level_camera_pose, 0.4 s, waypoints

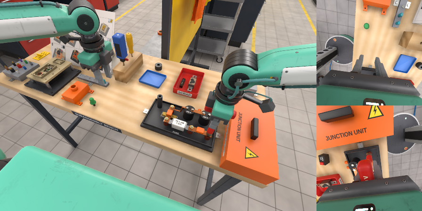R 183 423 280, 0 100 0, -39 0 -92, 21. L -198 374 441, 0 100 -1, 39 0 92, 34. Base. Camera 543, 0 77 64, 100 0 0
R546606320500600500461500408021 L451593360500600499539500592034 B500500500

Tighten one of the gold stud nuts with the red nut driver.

R546606320500600500402500480000
